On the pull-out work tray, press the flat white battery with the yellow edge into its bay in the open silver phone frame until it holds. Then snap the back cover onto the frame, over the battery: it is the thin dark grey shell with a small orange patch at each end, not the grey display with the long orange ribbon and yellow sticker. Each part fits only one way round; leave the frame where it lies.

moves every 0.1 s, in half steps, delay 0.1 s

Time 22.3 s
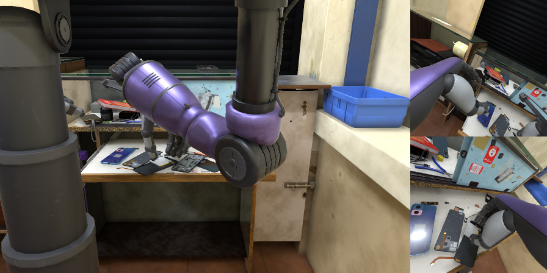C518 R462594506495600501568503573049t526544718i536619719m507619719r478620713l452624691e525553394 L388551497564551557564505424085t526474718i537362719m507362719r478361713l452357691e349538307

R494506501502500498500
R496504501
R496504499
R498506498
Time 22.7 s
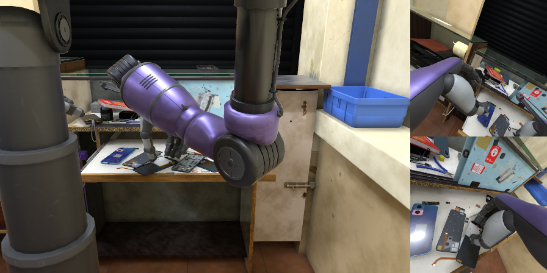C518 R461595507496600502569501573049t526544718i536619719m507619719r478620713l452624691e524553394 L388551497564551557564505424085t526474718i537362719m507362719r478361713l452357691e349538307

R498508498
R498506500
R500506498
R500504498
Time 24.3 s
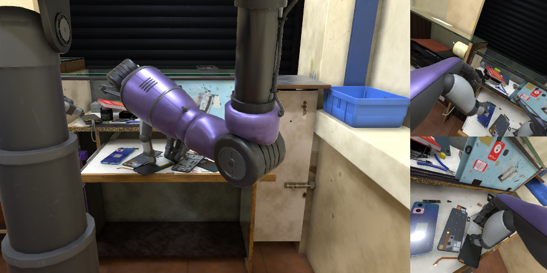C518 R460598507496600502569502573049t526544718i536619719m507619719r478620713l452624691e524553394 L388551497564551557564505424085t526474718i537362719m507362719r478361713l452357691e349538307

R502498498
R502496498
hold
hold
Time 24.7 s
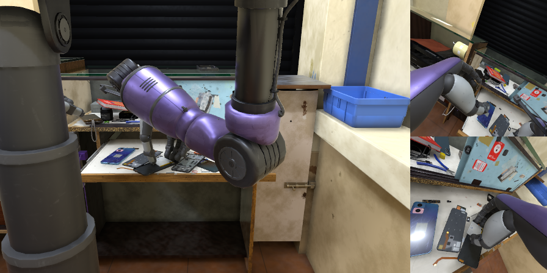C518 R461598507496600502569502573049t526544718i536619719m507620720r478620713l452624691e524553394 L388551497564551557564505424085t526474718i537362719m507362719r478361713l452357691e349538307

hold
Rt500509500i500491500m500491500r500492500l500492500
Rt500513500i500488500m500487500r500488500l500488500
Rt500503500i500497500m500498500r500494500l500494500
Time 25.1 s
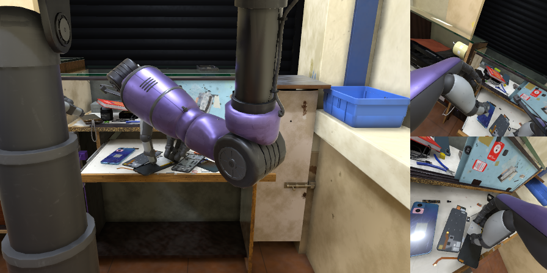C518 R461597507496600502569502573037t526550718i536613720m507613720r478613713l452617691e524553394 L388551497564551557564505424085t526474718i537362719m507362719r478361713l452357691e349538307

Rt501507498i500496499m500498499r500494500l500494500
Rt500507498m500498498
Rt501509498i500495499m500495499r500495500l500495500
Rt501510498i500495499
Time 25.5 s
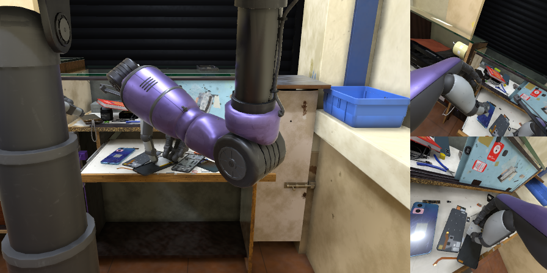C518 R461597507496600502569502573033t526552718i537610719m507613720r478608713l452611691e524553394 L388551497564551557564505424085t526474718i537362719m507362719r478361713l452357691e349538307

Rt501511498i500496499
Rt501512497i500496499m500495498
R500500498
Rt501513497i500495499m500494498
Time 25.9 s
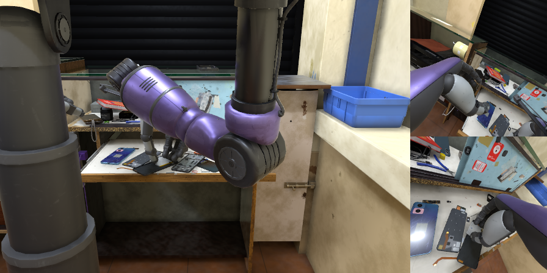C518 R460597507496600502569501573032t526553718i537609719m507613720r478606713l452609691e524553394 L388551497564551557564505424085t526474718i537362719m507362719r478361713l452357691e349538307

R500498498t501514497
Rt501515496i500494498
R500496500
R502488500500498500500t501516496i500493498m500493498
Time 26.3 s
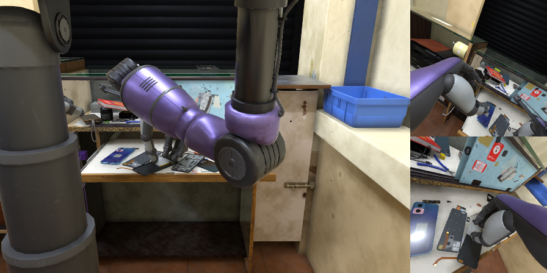C518 R460597507496600502569502573032t526553718i537609719m507613720r478606713l452609691e524553394 L388551497564551557564505424085t526474718i537362719m507362719r478361713l452357691e349538307

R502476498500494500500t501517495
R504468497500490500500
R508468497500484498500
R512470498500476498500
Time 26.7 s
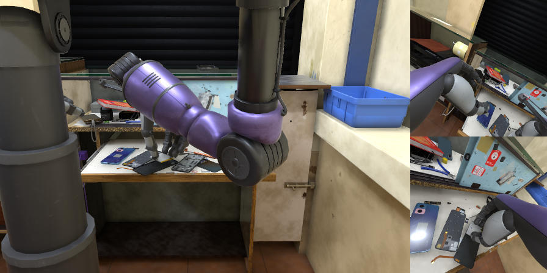C518 R461591507496600502562501578017t527563715i537605718m507610719r478606713l452609691e527552395 L388551497564551557564505424085t526474718i537362719m507362719r478361713l452357691e349538307

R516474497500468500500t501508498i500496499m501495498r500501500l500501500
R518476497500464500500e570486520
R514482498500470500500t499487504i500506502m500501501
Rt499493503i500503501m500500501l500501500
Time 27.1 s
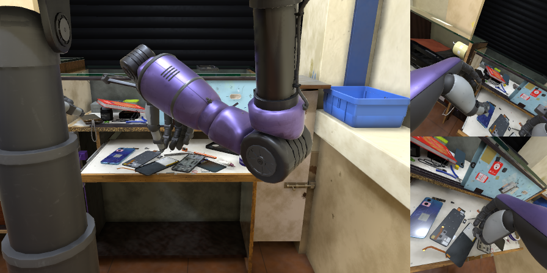C518 R464587507498600501544500590006t528571713i537601717m507605717r478607713l452610691e538551397 L388551497564551557564505424085t526474718i537362719m507362719r478361713l452357691e349538307

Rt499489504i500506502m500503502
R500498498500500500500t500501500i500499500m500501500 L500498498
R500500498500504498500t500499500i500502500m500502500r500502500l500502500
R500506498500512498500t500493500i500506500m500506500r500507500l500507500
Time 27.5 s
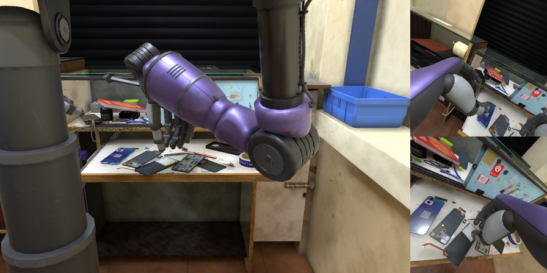C518 R465586507497600500541501591019t527561716i537606719m507607719r478607713l452611691e542550397 L388551497564551557564505424085t526474718i537362719m507362719r478361713l452357691e349538307

R498510498500518498500t500485501i500512500m500511500r500512500l500511500
R496512499500518498500t500485501i500511501m500510500r500511500l500510500
R498514498500520498500r500506500
R498516498500520498500
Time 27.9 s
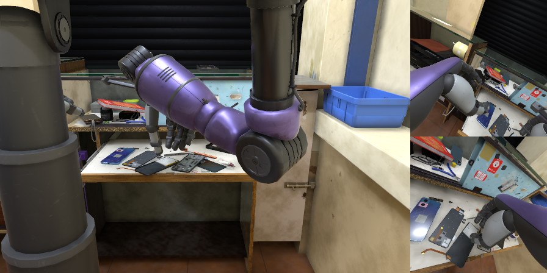C518 R465589507498600500552501585045t526547717i537618719m507618719r478619713l452622691e536551397 L388551497564551557564505424085t526474718i537362719m507362719r478361713l452357691e349538307

R498516498499518496500
R498514498500514498500
R500514498500510498500
R500514498500508498500
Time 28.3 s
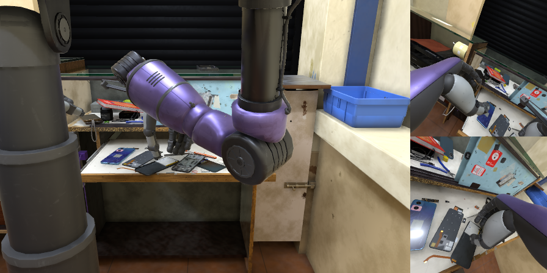C518 R464593507499600500564501577048t526545717i537619720m507619719r478620713l452623691e527552396 L388551497564551557564505424085t526474718i537362719m507362719r478361713l452357691e349538307

R500510498
hold
hold
R500498498
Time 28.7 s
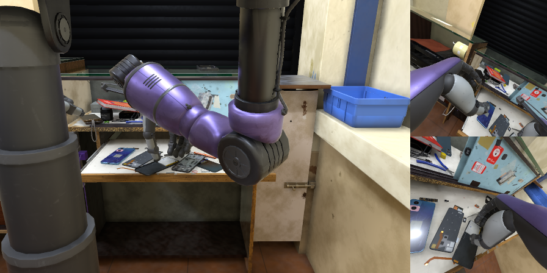C518 R464595507500600499565501576048t526545717i537619720m507619719r478620713l452623691e526552396 L388551497564551557564505424085t526474718i537362719m507362719r478361713l452357691e349538307

R500500500
R502504502
R502506502
R502506500e503496516
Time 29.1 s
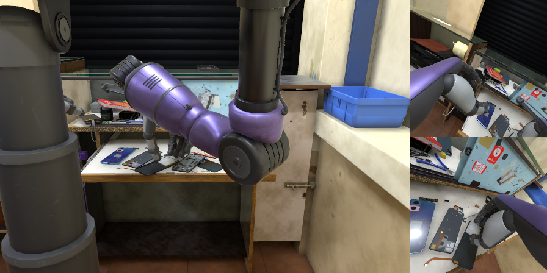C518 R464596507500600499565501576048t526545717i537619720m507619719r478620713l452623691e526552396 L388551497564551557564505424085t526474718i537362719m507362719r478361713l452357691e349538307

R500504498
R500504498
R500504498
R500504498
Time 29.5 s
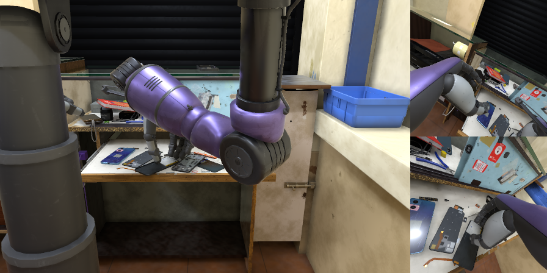C518 R464597507500600499565501576048t526545717i537619720m507619719r478620713l452623691e527552396 L388551497564551557564505424085t526474718i537362719m507362719r478361713l452357691e349538307

R500504498
R500504498
R500504498
R500498498m500501501 L500498498
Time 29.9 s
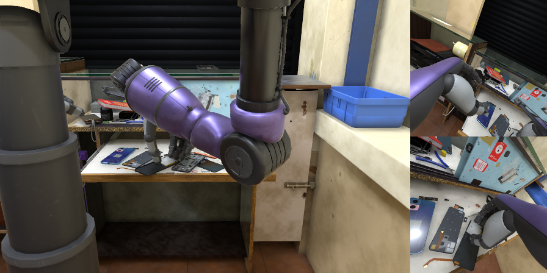C518 R465598507500600500565500576048t526545717i537619720m507618718r478620713l452623691e527552396 L388551497564551557564505424085t526474718i537362719m507362719r478361713l452357691e349538307

hold
hold
hold
Rm499501501
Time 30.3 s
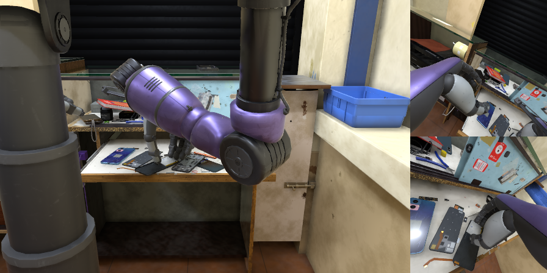C518 R464598507500600500565500576048t526544717i537619720m507619719r478620713l452623691e527552396 L388551497564551557564505424085t526474718i537362719m507362719r478361713l452357691e349538307

hold
hold
Rm500502501
hold
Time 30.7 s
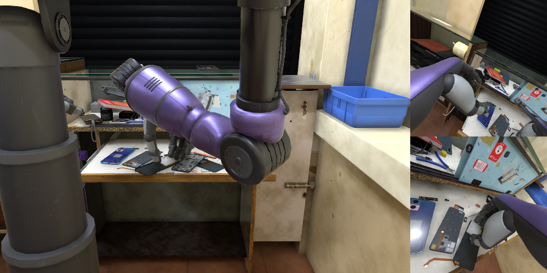C518 R464597507500600500565500576048t526544717i537619720m507619719r478620713l452623691e527552396 L388551497564551557564505424085t526474718i537362719m507362719r478361713l452357691e349538307

hold
R499498496
hold
R497500494
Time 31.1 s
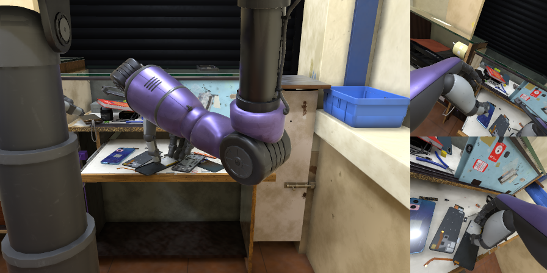C518 R464597507500600500565500576049t526544717i537619720m507620720r478620713l452623691e527552396 L388551497564551557564505424085t526474718i537362719m507362719r478361713l452357691e349538307

hold
R497502494
R497502494
R497502492m501500500
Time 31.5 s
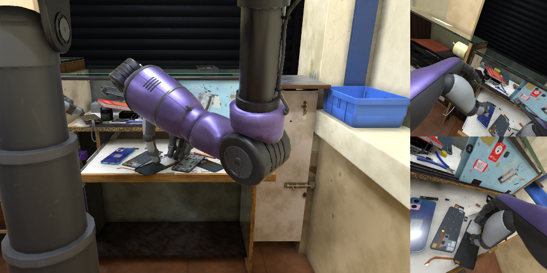C518 R464597506500600500565500576049t526544717i537619720m507620720r478620713l452623691e527552395 L388551497564551557564505424085t526474718i537362719m507362719r478361713l452357691e349538307

R497502494
Rm500499500
hold
hold
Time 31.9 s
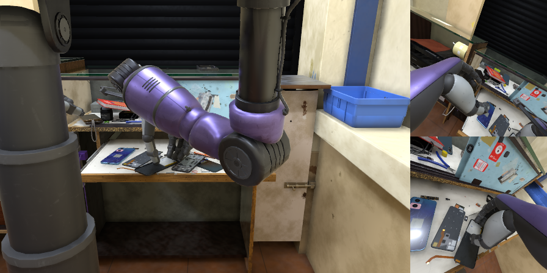C518 R463597506500600500565500576049t526544717i537619720m507620719r478620713l452623691e527552395 L388551497564551557564505424085t526474718i537362719m507362719r478361713l452357691e349538307

R497502494
R495502493
R494502491
R494502489
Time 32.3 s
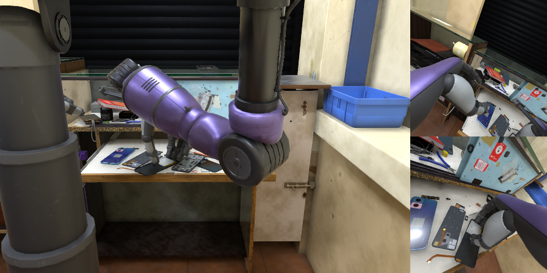C518 R463597505500600500565500576048t526544717i537619720m507619719r478620713l452623691e526552395 L388551497564551557564505424085t526474718i537362719m507362719r478361713l452357691e349538307

R494502489
R494502491
R495500493
R497498494
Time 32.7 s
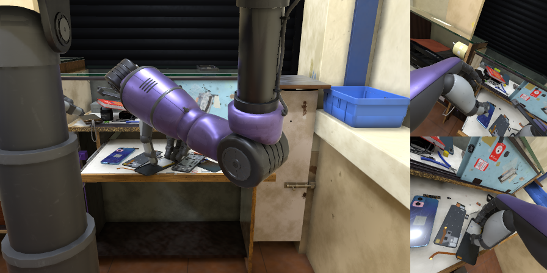C518 R462597504500600500565500576048t526544717i537619720m507619719r478620713l452623691e526552394 L388551497564551557564505424085t526474718i537362719m507362719r478361713l452357691e349538307

R499494496
R502492500
R505492503
R507494505
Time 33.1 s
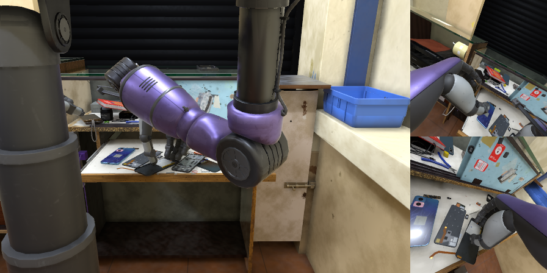C518 R462596504500600500565500576049t526544717i537619720m507619720r478620713l452623691e526552394 L388551497564551557564505424085t526474718i537362719m507362719r478361713l452357691e349538307

R505496503
hold
hold
hold
R500500500
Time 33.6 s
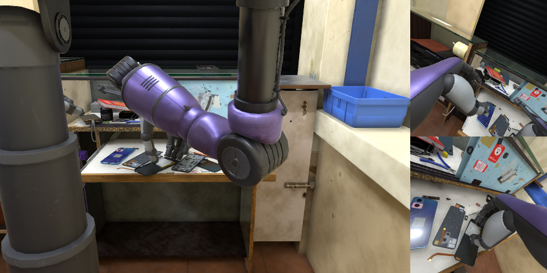C518 R462596505500600499565501576049t526544717i537619720m507619720r478620713l452623691e526552395 L388551497564551557564505424085t526474718i537362719m507362719r478361713l452357691e349538307

R500502502500502502500
R498502502500504502500
R498504500
R500504500
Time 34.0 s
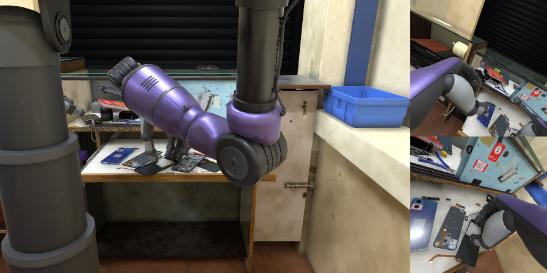C518 R462597505499600499566501575049t526544717i537619720m507619720r478620713l452623691e525552395 L388551497564551557564505424085t526474718i537362719m507362719r478361713l452357691e349538307

R500504498
R500502498
R500502498
R500504498
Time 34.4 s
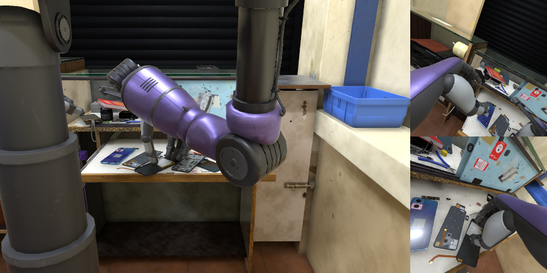C518 R462598506499600499566501575049t526544717i537619720m507619720r478620713l452623691e525552394 L388551497564551557564505424085t526474718i537362719m507362719r478361713l452357691e349538307

R500504498
R500506498
R500498498 L500498498
hold
hold
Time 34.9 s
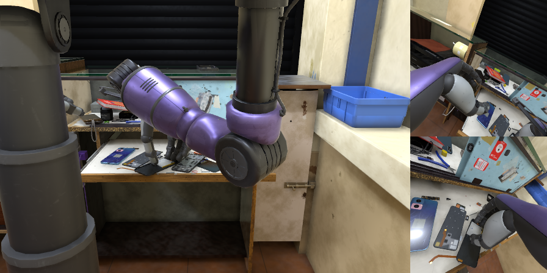C518 R462598506499600500566501575049t526544717i537619720m507619720r478620713l452623691e525552394 L388551497564551557564505424085t526474718i537362719m507362719r478361713l452357691e349538307

hold
hold
hold
hold
R500496498
